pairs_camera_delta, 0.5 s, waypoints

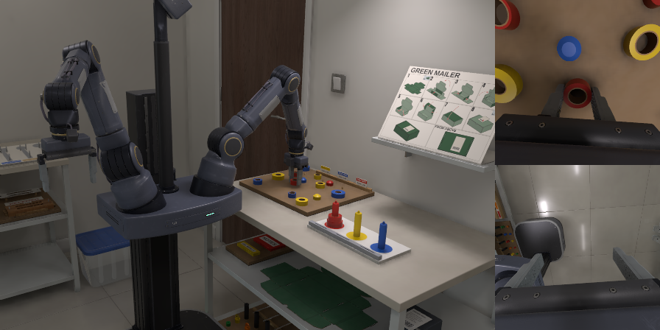R -461 45 1279, -1 95 30, -81 16 -56, 110. L 212 71 2187, -1 96 30, 59 25 -77, 40. Base. Camera 754, 1 -96 -30

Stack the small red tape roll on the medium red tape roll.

R: position x=+0 y=+0 z=+0 rotation rx=+0.1 ry=+0.0 rz=-0.1 | L: position x=+23 y=-22 z=-95 rotation rx=-0.3 ry=-0.1 rz=+0.4 grip=-10 | base forward=+0 left=+0 turn_left=+0.0
